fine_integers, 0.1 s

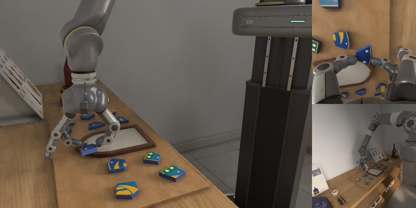R 570 -280 65, 2 -2 -100, 79 -61 3, 35, tips 0 -30 158, 30 98 175, 0 28 160, -30 105 172. Camera 904 282 387, -70 -64 -31, -68 74 -1
56996,-27959,6482,27965,13784,205,3525,0,-3037,15821,3034,9755,17496,0,2817,16029,-3034,10487,17230

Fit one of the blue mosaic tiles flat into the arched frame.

54576,-31524,6468,25156,18606,231,2049,0,-2464,15598,3034,9417,17589,0,1916,15690,-3034,10770,17040
